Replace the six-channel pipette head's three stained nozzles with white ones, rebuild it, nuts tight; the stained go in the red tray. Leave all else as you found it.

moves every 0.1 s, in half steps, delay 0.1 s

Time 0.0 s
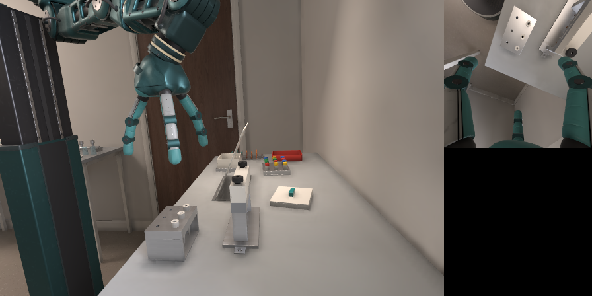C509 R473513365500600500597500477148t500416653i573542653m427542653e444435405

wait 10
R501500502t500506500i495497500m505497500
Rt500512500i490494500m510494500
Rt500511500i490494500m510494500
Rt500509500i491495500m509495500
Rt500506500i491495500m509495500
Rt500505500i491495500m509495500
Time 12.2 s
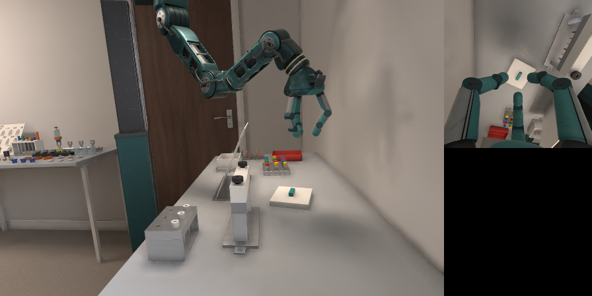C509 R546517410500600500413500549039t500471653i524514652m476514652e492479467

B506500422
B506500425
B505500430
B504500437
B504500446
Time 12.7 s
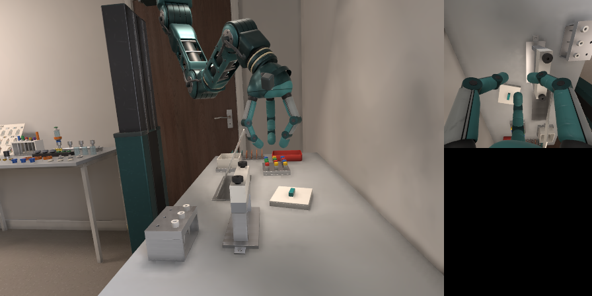C509 R518517384500600500430500571039t500471653i524514652m476514652e481479454

R501498504 B504500455
B503500466
B501500477
R503500501 B501500489
R501500502500498500500
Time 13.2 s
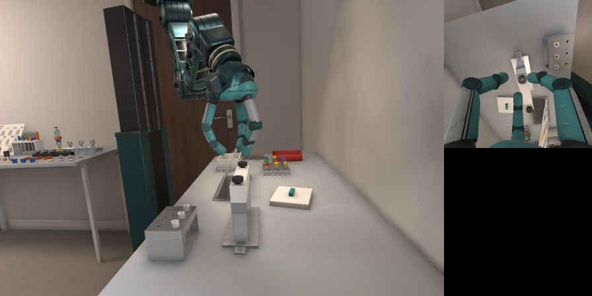C509 R502517375500600500440500580039t500471653i524514652m476514652e476479450

hold
hold
hold
R500500500
hold
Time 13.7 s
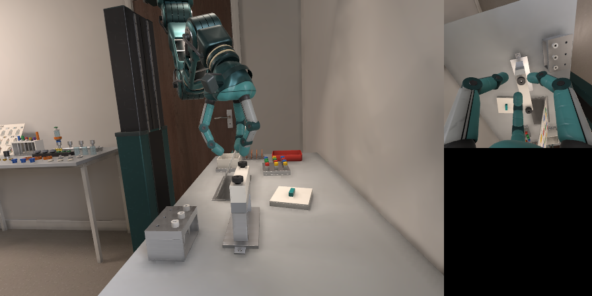C509 R503517375500600500440500580039t500471653i524514652m476514652e476479450

hold
E496501
E476506
E445515
E414523
E395528
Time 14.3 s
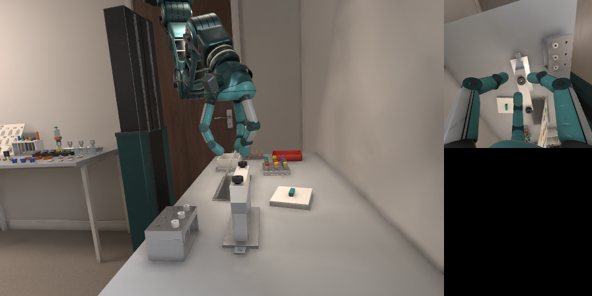C509 R503517375500600500440500580039t500471653i524514652m476514652e476479450

E395528
E416522
E448514
hold
hold
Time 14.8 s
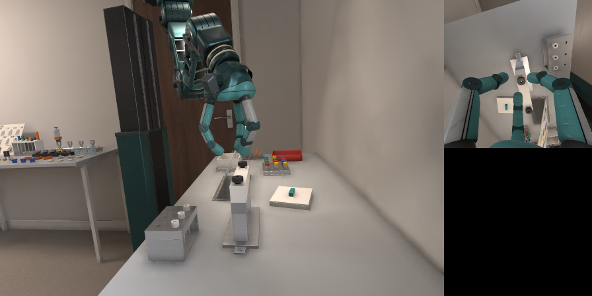C509 R503517375500600500440500580039t500471653i524514652m476514652e476479450

hold
hold
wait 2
R498502545
R498502584500502500500
R498502569
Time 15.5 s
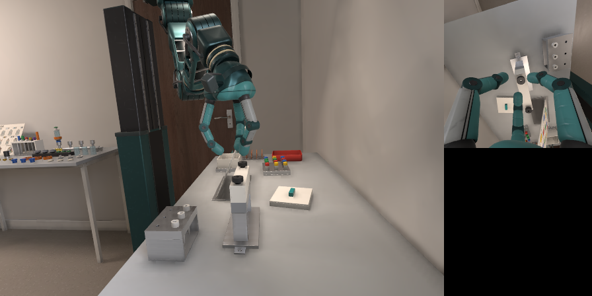C509 R502517381500600500440500580039t500471653i524514652m476514652e475484457

hold
R501500503500500500500
hold
R501506496500502500500
R505520493500510500500
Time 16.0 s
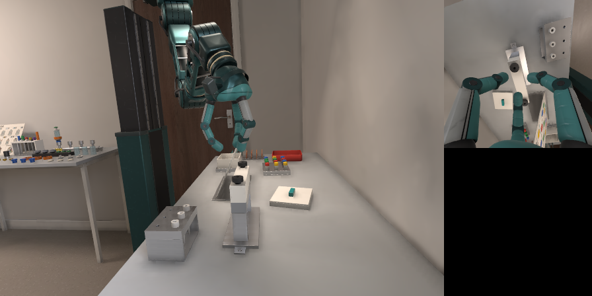C509 R502517387500600500440500580039t500471653i524514652m476514652e475486460

R508536491500518500500
R509550494500516500500
R506558495500510500500
R502558497500506500500
R499550497
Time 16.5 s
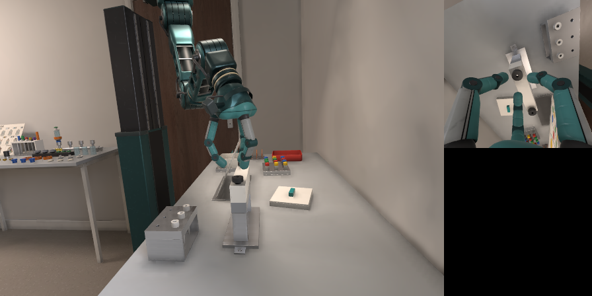C509 R504529385500600500450500587039t500471653i524514652m476514652e476487462

R498530499
R499510502
hold
hold
R500500500500498500500t500503500i498499501m502499501
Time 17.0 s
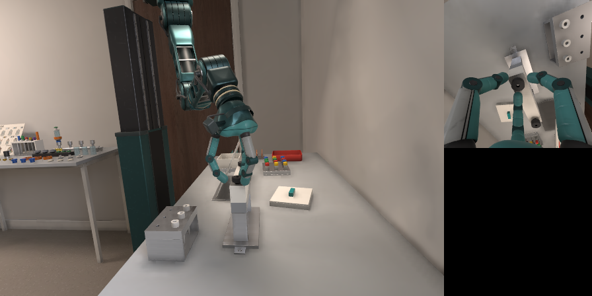C509 R504534385500600500450500587039t500471653i524514652m476514652e475488462

R500500500t500509500i494496501m506496501
R500500500500498500500t500513500i490494500m510494500
Rt500513500i489493500m511493500
Rt500505498i493496497m507496497
R500498500500494500500t500512492i484490489m518489488
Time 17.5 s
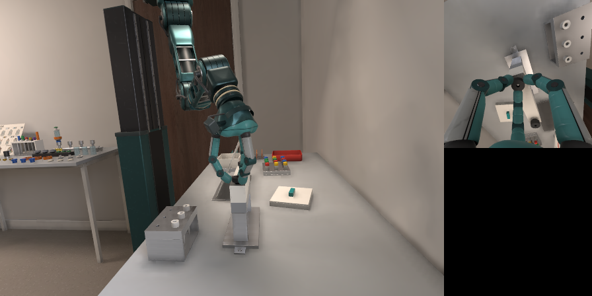C509 R504534385500600500449500586020t500483654i516509654m483510654e475488462

R499500502500464500500t500521486i474485480m528484479
R500498500500432500500i475486482
R500496500500416500500t500521488i475485482m528484480
R499496502500410500500t500523486i472484479m531482476
R499496502500408500500t500526484i469482475m534480472
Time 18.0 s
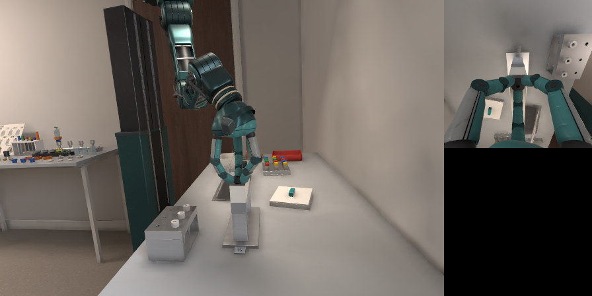C509 R504535385499600500414499551017t500484651i514508651m484509652e473485457

R497496501501410498500t500527482i468481473m535479470
R497496501501410498500
R497496501500410500500t500527483
R497494501500410500500
R497494501500414500500
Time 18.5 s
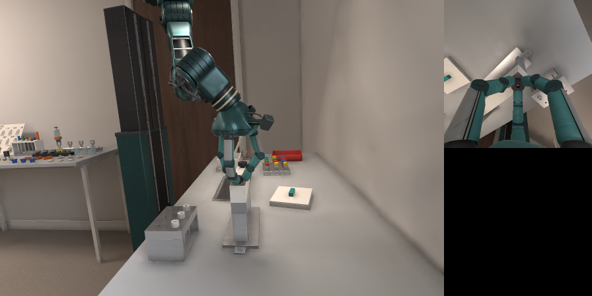C509 R504535385500600500404500470016t500484651i513508651m484509652e475473443

R497494501500446500500
R496494499500480500500
hold
hold
R496496499t500521488i475485482m528483479
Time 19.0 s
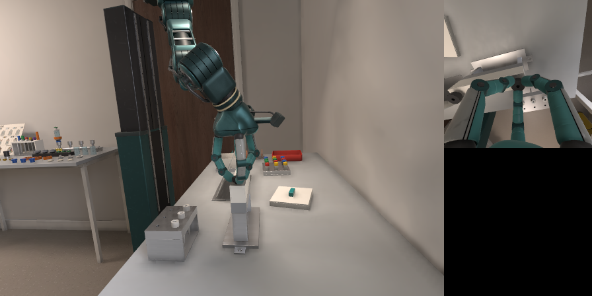C509 R504535385500600500419500441016t500484651i514508651m484509652e476468439

Rt500507497i491495495m511494495
R496498499t500499500i501500500m500500501
R496498499t500499500m499500500
Rt500499499i501501499m499501499
R497500498500504500500t500499499i501501499m498501499
R492500487500516500500t500496500i505503500m495503500
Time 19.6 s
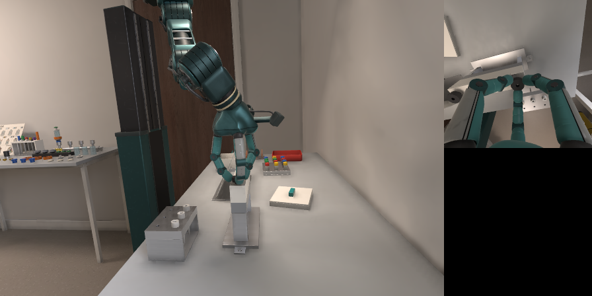C509 R504535385500600500419500441022t500480652i516509651m482510652e476468439

R486500478500530500500t500489500i510506501m491505500
R479498495500536500500t500488500
R474500521499538502500t500491499i507504501m495503500
R468502532500538500500t500495500
R466500525500538500500
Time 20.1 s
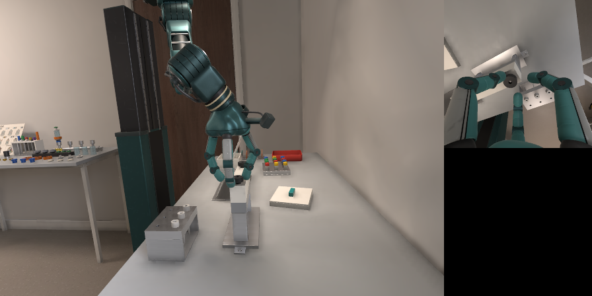C509 R499535385500600500406500467048t500463652i526515652m474515652e471477446

R463498511500536500500t500502499
R463500497500536500500t500504499
R476500479500538500500t500508499
R492500463499540502500t500509499
R512498455496542502500t500509499
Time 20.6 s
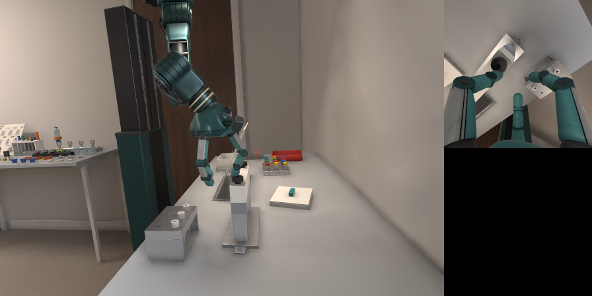C509 R492535389501600502400501499048t500465652i527515652m474515652e467482452

R532500464497542501500t500502500
R543504491500538500500t500499501
R543500515499538502500t500497502
R532496534497538501500t500497501
R522498546498536499500t500496501
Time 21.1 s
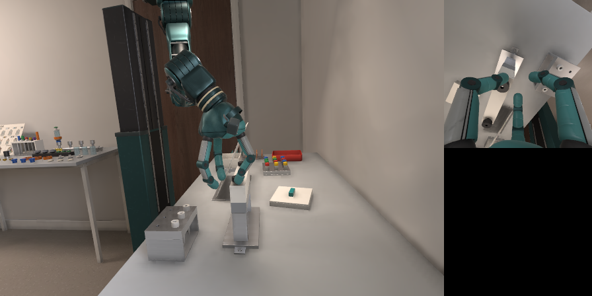C509 R499534384500600500407500536044t500471652i527515652m474515652e471485457

R507502546500536500500t500499500
R494502540502538501500t500502500
R480502532502538501500t500504500
R472502522500536500500
R468502504499536502500t500507499
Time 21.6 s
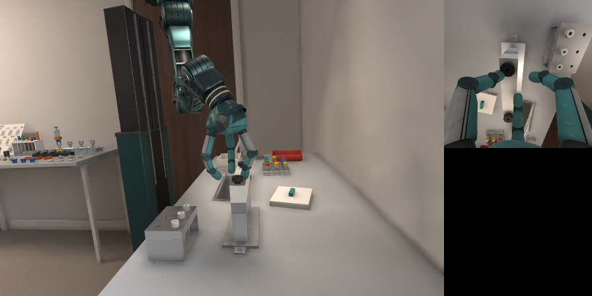C509 R500534395501600500424500565048t500464654i527515652m474515652e470492470

R468500483499538502500
R484500467500540500500t500501499
R509502462502536501500
R528502470501522503500t500498500
R536500483t500497500
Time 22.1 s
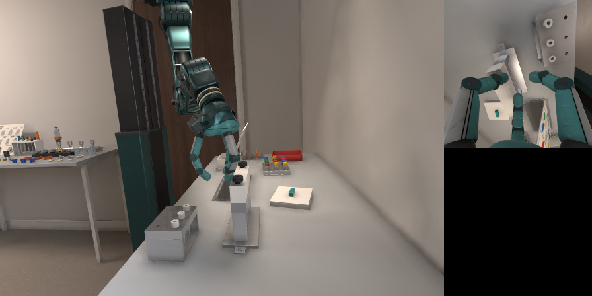C509 R496535389500600500449500586042t500473651i527515652m474515652e472491467

R539500500t500495501
R539500517t500496501
R525502531t500499501
R504502539
R486500539t500503500
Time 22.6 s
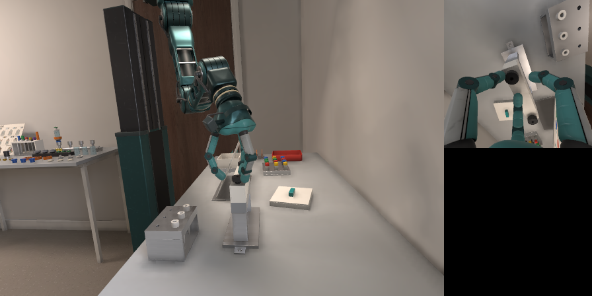C509 R504535392500600499451500587048t500464653i527515652m474515652e474492469

R470500533t500506499
R456502511t500508498
R453500484t500508498
R464500461
R491500453
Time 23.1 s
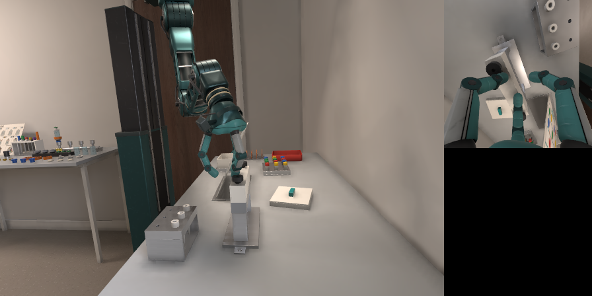C509 R497534395500600499450500586042t500473651i527515652m474515652e471493471

R517502461t500498500
R534500475t500496501
R541500482t500495501
R540498484t500495501
R524498490t500497501
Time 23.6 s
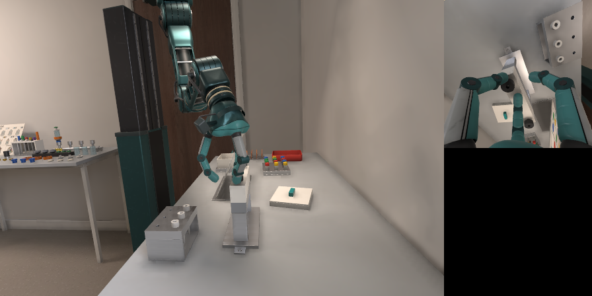C509 R502535386500600500450500587045t500470652i527515652m474515652e475488463

R506500495t500499500
hold
Rt500501500
R499500502
R485500507
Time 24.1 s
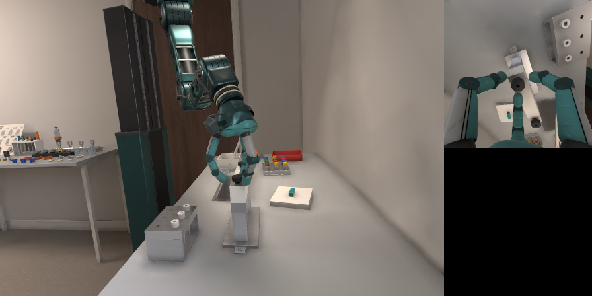C509 R504535385500600500450500587045t500468652i527515652m474515652e476488463

R477500513
R494500520
R518500527
R519500532
R506502541
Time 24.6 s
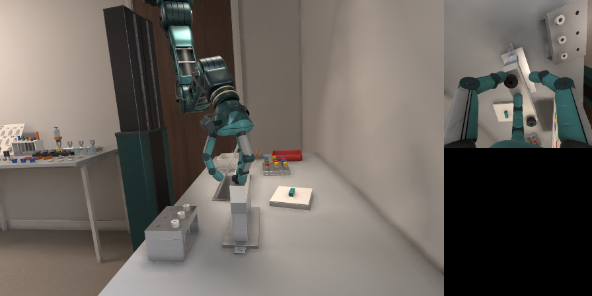C509 R503534390500600499450501587047t500466653i527515652m474515652e475491468

R487500540t500504499
R470500533
R454500510t500506498
R453500484t500505498
R472500463t500501500
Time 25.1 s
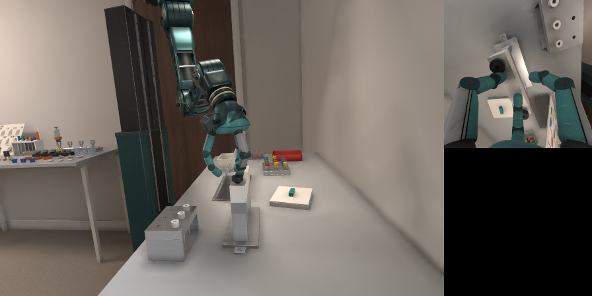C509 R498534397500600499450500586043t500472651i527515652m474515652e471493473

R497502454t500499501
R519502462t500496501
R533500477t500494502
R540500498t500493502
R540500516t500495502
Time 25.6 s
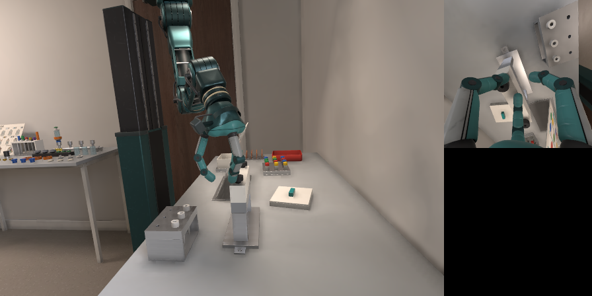C509 R499534388500600500451500587045t500469652i527515652m474515652e474490466

R526502533
R507500539
R487500537t500502499
R470500530t500505498
R457500509t500507498
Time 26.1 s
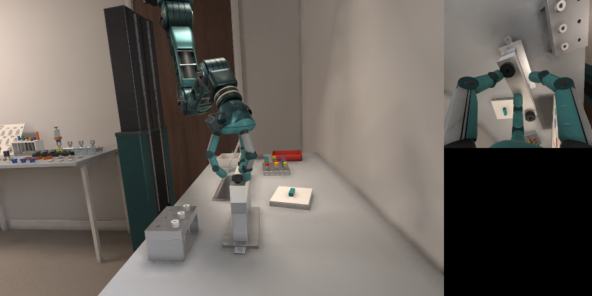C509 R503534396500600500450500586049t500463654i527515652m474515652e473493473

R453500484t500507498
R466500462t500502500
R491502453
R518502459t500497501
R534500475t500495502
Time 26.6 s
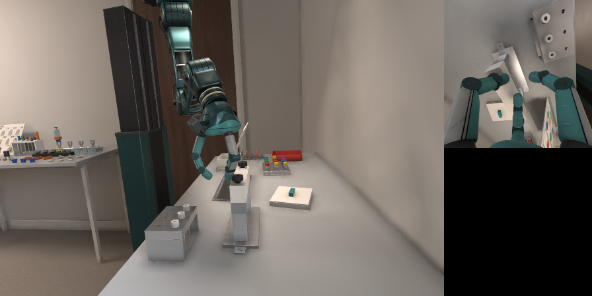C509 R496535390500600500450500587041t500474651i527515652m474515652e472491467

R541500497500500500500t500494502
R542500517t500494502
R528500534
R506500541
R485500536
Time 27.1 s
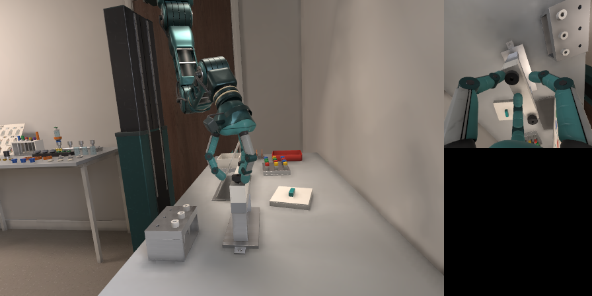C509 R504534392500600500450500587048t500464654i527515652m473515652e474492469

R470500530t500505499
R457500509
R454500485t500506498
R464500461t500503499
R490500452
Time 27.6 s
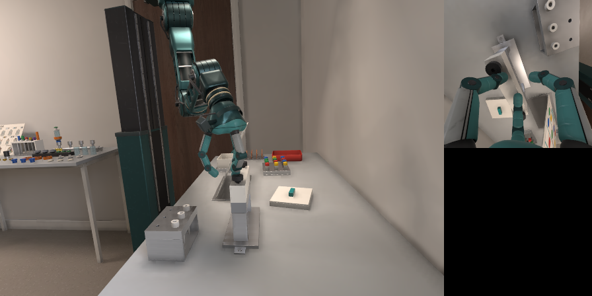C509 R497534396500600500449500586042t500473651i527515652m473515652e471493471

R518502456t500496501
R536502469t500494502
R545498477t500493502
R542496481t500494502
R523496487t500498500
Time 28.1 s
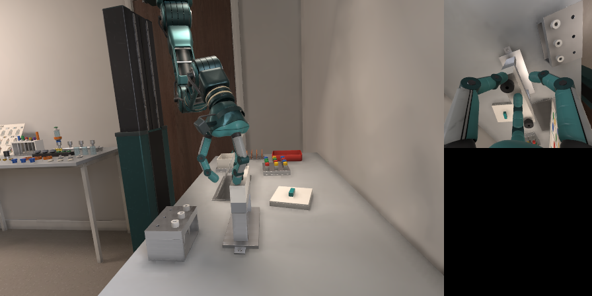C509 R502534386500600500450500587045t500468653i527515652m473515652e475488463

Rt500501500
R498498499
hold
Rt500503500i498499500m502499500
R502500501500498500500t500508499i493496500m507496500
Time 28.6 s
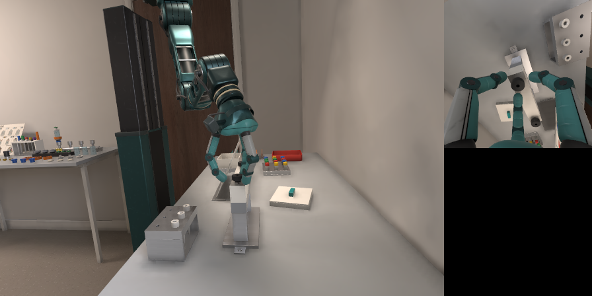C509 R504534385500600500450500587045t500469653i527515652m474515652e476488463

Rt500513499i490494500m510494500
Rt500511500i490494500m510494500
Rt500503499i496498498m504498498
Rt500499500i499499500m501499500
R500500500500494500500t500502499i498499499m502499499
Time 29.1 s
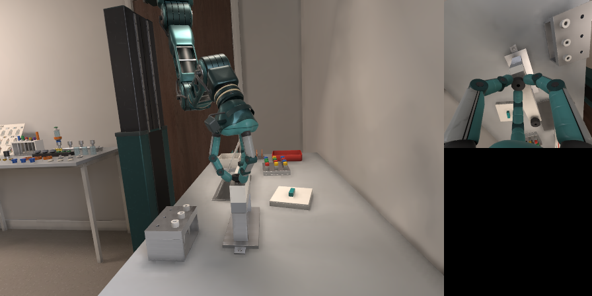C509 R504534385500600500449500586023t500480652i517510652m483510651e476488463

R500500500500464500500t500507498i492495497m507496497
R500500500500432500500t500510497i488493495m511493495
R500500500500414500500t500510496i488493494m512493494
R498500499500410500500t500510496i487493494m513493494
R498500499500410500500t500512495i485492492m514492493
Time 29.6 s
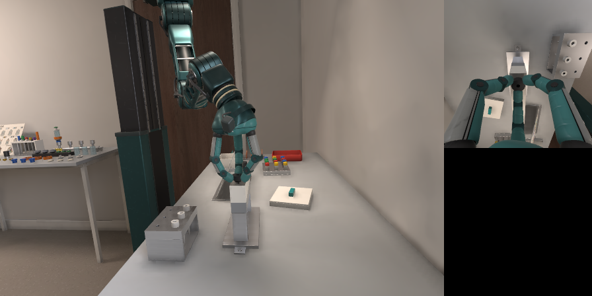C509 R504534385499600500410500543019t500482652i516509652m485509651e473485457

R500498500501410498500m515492492
R500498500501410498500
R498498499500410500500t500512494
R498500499500410500500
R501498498500416500500
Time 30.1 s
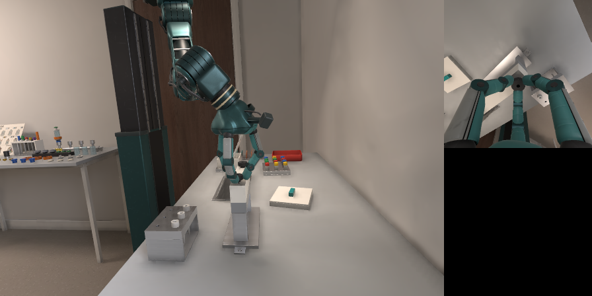C509 R504534385500600500405500470018t500483652i515509652m485509651e475473443

R500494500500448500500
R500492500500480500500
hold
hold
hold
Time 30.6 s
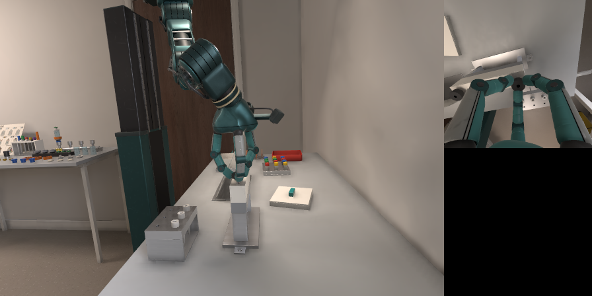C509 R504533385500600500419500441018t500483652i515509652m485509651e476468439

hold
R500490500
R500480500
R500472500
R499470502500502500500
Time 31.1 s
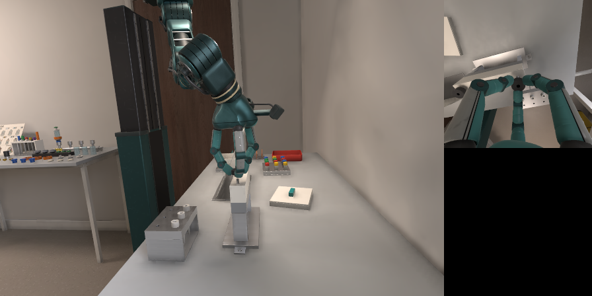C509 R504529385500600500419500441018t500483652i515509652m485509651e476469440

R489476509500514500500
R477486516500526500500
R470502523500532500500
R467514526500536500500
R467520526500538500500
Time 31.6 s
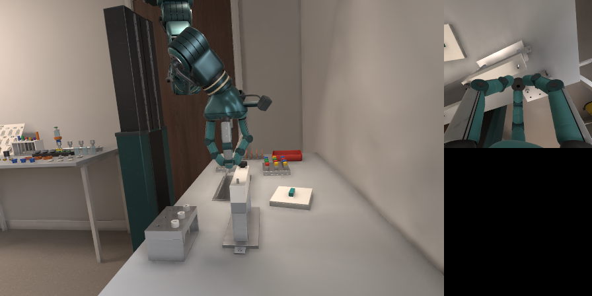C509 R498527390500600500408500461018t500483652i515509652m485509651e471478448

R469520524500538500500
R467520526500538500500
R467522526500540500500i485493492m515492492
R469522527500540500500i485493492m515492492
R469524527500538500500i485493492m515492492
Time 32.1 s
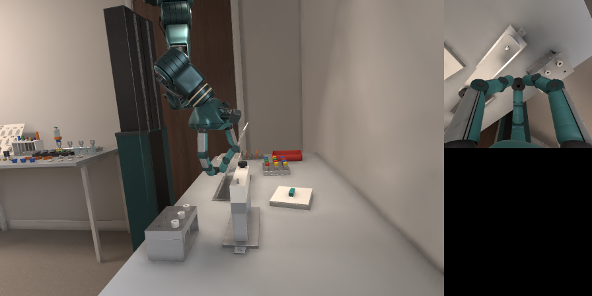C509 R490533396500600500400500497018t500483652i515509652m485509651e466488461

R462532534502534501500i485493492m515492492
R454542541502530501500i484493492m515492492
R448556551499526502500i484493492m515492492
R444566561499522502500i484493492m515492492
R441570564500522500500i484493492m515492492
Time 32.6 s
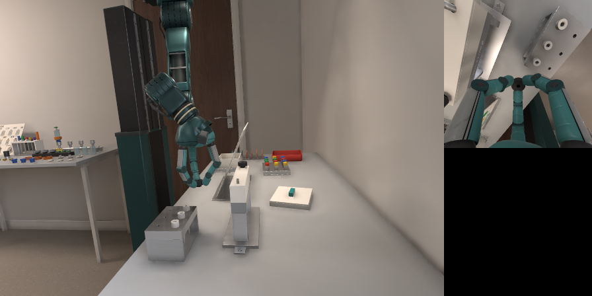C509 R477546409500600500403500524018t500483652i515509652m485509651e462496478

R444572561500520500500i484493492m515492492
R454580553500518500500i484493492m515492492
R466586539499514502500i484493492m516492492
R481572521i485494492m516492491
R494552508i485494492m516492491
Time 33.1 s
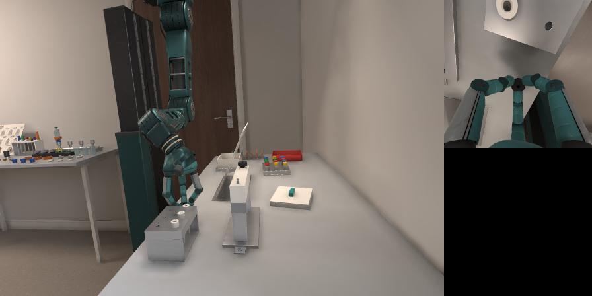C509 R466566421500600500407500538018t500484651i515509651m484509652e460499492

R500526500500500500500i485494492m517492491
R501508498t500510495i485494492m517492491
Ri485494492m517492491
Ri485495492m517492491
Rt500508497i489496495m513494494
R500500500t500503499i496499498m505498498
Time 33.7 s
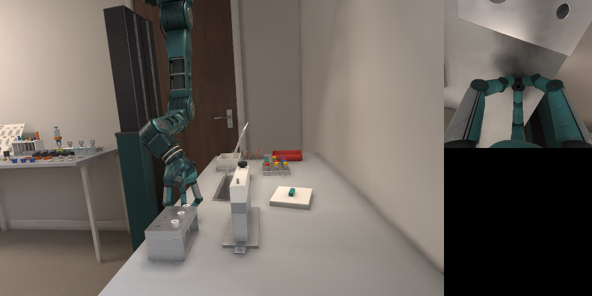C509 R466570421500600500407500538018t500483651i515508651m484509652e460499491

R500502500t500499500i501500500m499500500
Rt500499500
Rt500498500i501501500m499501500
Rt500498500i502501500m498501500
Rt500494500i505503500m495503500
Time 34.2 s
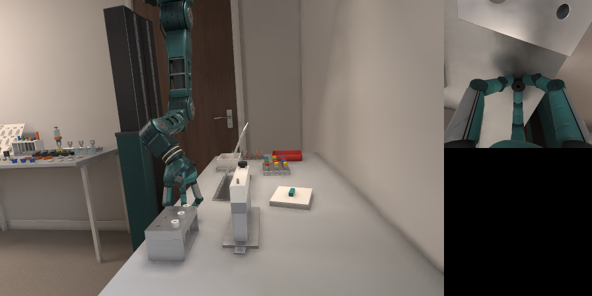C509 R466570421500600500407500538023t500481652i517510652m482510652e460499491

Rt500492500i507504500m494504500
R500496500
R500480500t500496501i504502501
R503458499
R518438498500506500500
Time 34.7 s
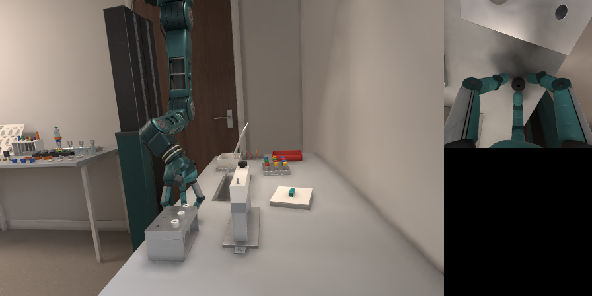C509 R466567421500600500407500538038t500473652i524514652m476514652e460499492

R538426497500512500500
R559426499500516500500
R572432498500520500500
R578436496500524500500
R578436496501524498500
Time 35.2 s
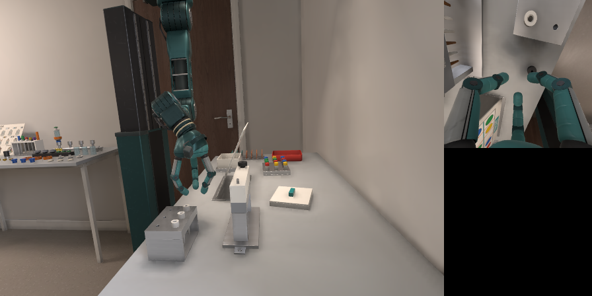C509 R479548420499600500413500550039t500472653i524514653m475514652e463499495

R578436496501524498500
R578436496500524500500
R577436497500524500500
R576440496501522498500
R567466498501520498500
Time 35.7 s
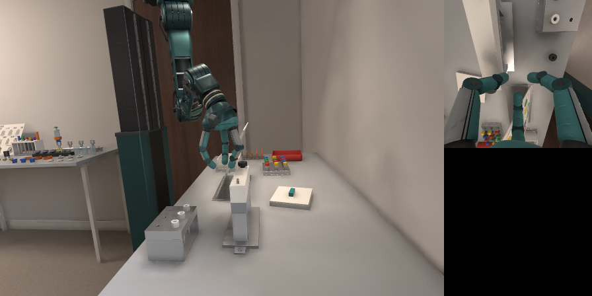C509 R500531419499600500427500568039t500472653i524514653m475514652e468498488

R553498497501516498500
R530526499
R509540501
R499530502
hold
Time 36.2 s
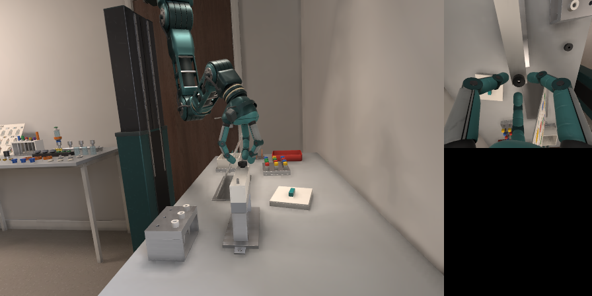C509 R510534419500600501433499574039t500472653i524514653m475514652e470498488

hold
R500500500
Rt500503500i497498500m502499500
Rt500509500i492496500m507496500
Rt500513500i489494500m510494500
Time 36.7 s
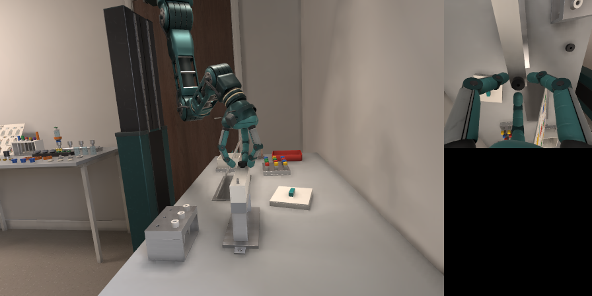C509 R510535419500600500433500574037t500474653i523513653m476514652e470498488

R500500500t500512500i489494500m511494500
R500500500499498502500t500503500i495497500m505497500
Rt500507497i492495496m507496497
R500502500500494500500t500519490i477487485m521488486
R500502500500460500500t500530482i466480472m533481474
